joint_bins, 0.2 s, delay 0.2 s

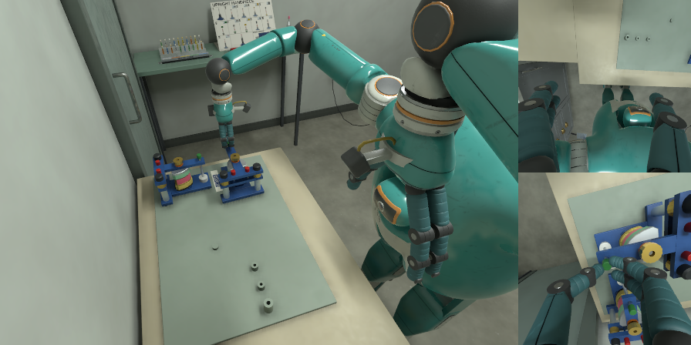R joints 99 102 -86 99 106 -81 -63, 436 -466 139, -1 2 -100, 16 99 2, 7, tips 0 -9 144, 12 14 145, -12 17 146. L joints 128 66 -54 106 -51 115 -7, 343 146 406, 0 0 -100, 0 -100 0, 126, tips 0 75 145, 12 -74 147, -12 -74 147. Torso joints 442. Base. Camera 565 336 707, -21 -72 -66, -95 30 -2

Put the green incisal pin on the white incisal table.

128 128 128 128 128 128 128 0 128 126 129 128 129 128 128 128 128 128 128 128 128 128 128 128 255 128 128 128 128 128 128 128 128 128 128 128 128 128
